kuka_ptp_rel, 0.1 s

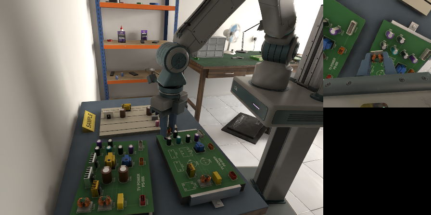R joints -43 46 -16 93 17 44 67, 536 292 99, 0 0 -100, -74 -67 0, 24. Torso joints 563. Camera 592 774 423, -6 -89 -45, -100 5 4

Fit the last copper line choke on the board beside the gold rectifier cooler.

PTP_REL {A1 -2.76, A2 1.10, A3 -1.09, A4 -2.05, A5 0.92, A6 1.36, A7 5.89}
GRIP(0.4)
